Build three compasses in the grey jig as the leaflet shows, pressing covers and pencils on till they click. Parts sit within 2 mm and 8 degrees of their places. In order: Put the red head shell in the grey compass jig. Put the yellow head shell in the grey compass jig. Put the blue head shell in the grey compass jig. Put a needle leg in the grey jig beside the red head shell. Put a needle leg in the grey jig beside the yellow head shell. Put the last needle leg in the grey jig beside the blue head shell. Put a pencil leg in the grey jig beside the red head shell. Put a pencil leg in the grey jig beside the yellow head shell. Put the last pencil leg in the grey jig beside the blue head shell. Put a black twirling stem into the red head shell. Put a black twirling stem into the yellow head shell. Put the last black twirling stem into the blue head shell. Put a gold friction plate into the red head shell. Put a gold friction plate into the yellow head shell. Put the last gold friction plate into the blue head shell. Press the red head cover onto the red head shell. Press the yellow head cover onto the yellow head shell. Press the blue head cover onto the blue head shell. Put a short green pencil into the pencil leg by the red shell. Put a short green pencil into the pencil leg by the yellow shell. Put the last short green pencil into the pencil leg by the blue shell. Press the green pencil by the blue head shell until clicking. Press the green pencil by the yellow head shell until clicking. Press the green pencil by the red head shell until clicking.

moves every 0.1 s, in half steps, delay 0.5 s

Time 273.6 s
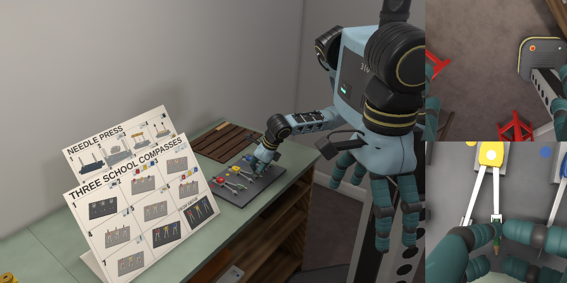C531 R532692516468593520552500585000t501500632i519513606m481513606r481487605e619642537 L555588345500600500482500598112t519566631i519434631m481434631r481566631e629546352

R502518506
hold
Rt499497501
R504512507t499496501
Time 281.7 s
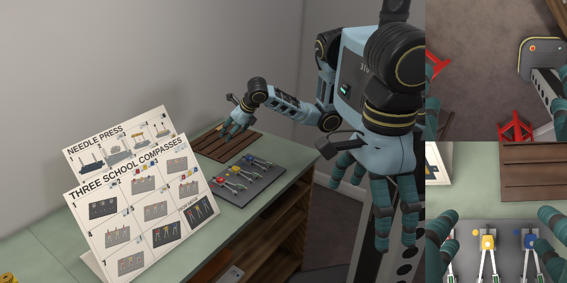C531 R511659534462587533565500576089t514448636i519553632m481553632r481447632e597647535 L554588345500600500482500598112t519566631i519434631m481434631r481566631e629546352

hold
hold
hold
hold
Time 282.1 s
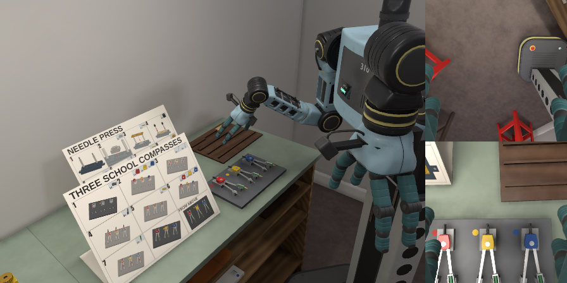C531 R511659534462587533565500576112t518434631i519565631m481566631r481434631e597647535 L554588345500600500482500598112t519566631i519434631m481434631r481566631e629546352

hold
hold
hold
hold
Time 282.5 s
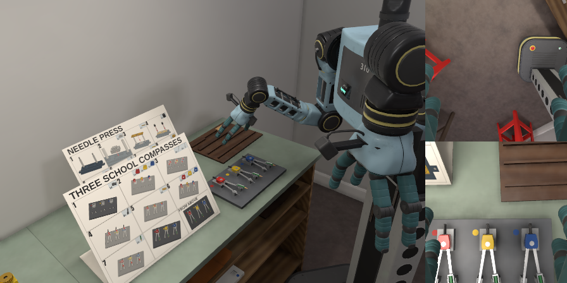C531 R511659534462587533565500576112t518434631i519566631m481566631r481434631e597647535 L554588345500600500482500598112t519566631i519434631m481434631r481566631e629546352

hold
hold
hold
hold
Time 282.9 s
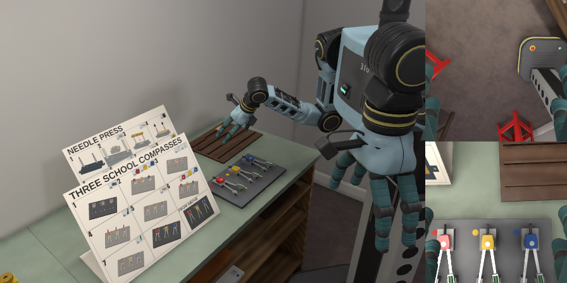C531 R511659534462587533565500576112t518434631i519566631m481566631r481434631e597647535 L554588345500600500482500598112t519566631i519434631m481434631r481566631e629546352

done
